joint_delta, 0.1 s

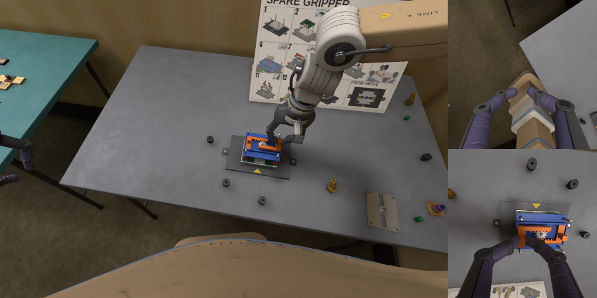R joints 94 25 -112 97 -65 1 86, 393 -190 112, 1 8 -100, 25 97 8, 3, tips 0 -10 145, 0 10 146. L joints 128 65 -128 124 -79 10 -78, 302 401 216, -1 0 -100, 72 -69 0, 16, tips 0 17 146, 0 -16 146. Torso joints 520. Base. Head -5 60. Camera 87 -4 622, 50 -4 -87, -8 -100 0

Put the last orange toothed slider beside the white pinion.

R497499499497502499498497t500521487i500465478 L500500500500500500500501t500499500
